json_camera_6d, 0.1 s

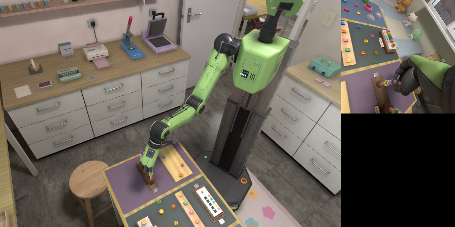R -98 258 1128, -12 52 85, -40 75 -52, 14, tips 12 33 123, 25 63 125, 6 62 124, -10 43 56. Base. Camera 1925, 5 -71 -70
{"arm": {"position": [-0.098, 0.258, 1.128], "rotation": [0.907, 0.403, -0.122, -0.405, 0.753, -0.518], "gripper": 0.014, "thumb": [0.012, 0.033, 0.123], "index": [0.025, 0.063, 0.125], "middle": [0.006, 0.062, 0.124], "ring": [-0.010, 0.043, 0.056]}, "base": [0.000, 0.000, 0.000]}

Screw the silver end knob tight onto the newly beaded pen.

{"arm": {"position": [-0.097, 0.259, 1.128], "rotation": [0.940, 0.224, 0.256, -0.073, 0.867, -0.493], "gripper": 0.015, "thumb": [0.015, 0.034, 0.124], "index": [0.024, 0.061, 0.125], "middle": [0.006, 0.063, 0.125], "ring": [-0.010, 0.040, 0.066]}, "base": [0.000, 0.000, 0.000]}
